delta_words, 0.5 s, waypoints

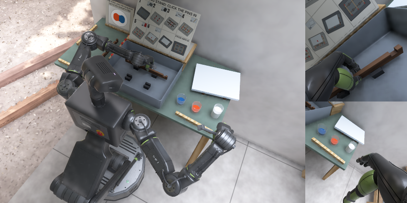R 359 994 457, 0 100 0, 46 0 89, 96, tips 15 -12 123, 21 106 124, 4 106 125, -13 107 122, -28 104 102. L 38 1150 1016, 4 100 7, -49 8 -87, 5, tips 15 -36 123, 23 -56 125, 6 -56 125, -10 -43 56, -22 -42 51. Base. Camera 2002, 5 84 55, 100 -6 0

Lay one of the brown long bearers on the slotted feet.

R right 0 L left 3 down 2 near 2 close 5t509448461i494530482m498529479r500500500l500500500 B500500500
